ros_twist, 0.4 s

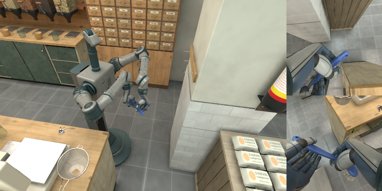R 412 -75 1063, 68 18 -72, -39 -74 -55, 0, tips 15 39 122, 21 58 122, 4 52 122, -13 54 119, -28 67 107. L 476 -128 1083, -31 -62 -72, -61 -45 65, 22, tips 15 -29 121, 21 -65 123, 5 -66 123, -12 -66 119, -29 -66 108. Camera 784 -766 1897, -29 67 -68, 91 42 2

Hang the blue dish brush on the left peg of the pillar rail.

right_twist: {linear: {x: 0.000, y: 0.000, z: 0.000}, angular: {x: 0.00, y: 0.00, z: 0.00}}
right_gripper: {position: 0.000}
right_thumb: {thumb_x: 0.000, thumb_y: 0.000, thumb_z: 0.000}
right_index: {index_x: 0.000, index_y: 0.000, index_z: 0.000}
right_middle: {middle_x: 0.000, middle_y: 0.000, middle_z: 0.000}
right_ring: {ring_x: 0.000, ring_y: 0.000, ring_z: 0.000}
right_little: {little_x: 0.000, little_y: 0.000, little_z: 0.000}
left_twist: {linear: {x: 0.005, y: 0.009, z: 0.013}, angular: {x: 0.00, y: 0.00, z: 0.00}}
left_gripper: {position: 0.022}
left_thumb: {thumb_x: 0.000, thumb_y: -0.002, thumb_z: 0.001}
left_index: {index_x: 0.000, index_y: 0.000, index_z: 0.000}
left_middle: {middle_x: 0.000, middle_y: 0.000, middle_z: 0.000}
left_ring: {ring_x: 0.000, ring_y: 0.000, ring_z: 0.000}
left_little: {little_x: 0.000, little_y: 0.000, little_z: 0.000}
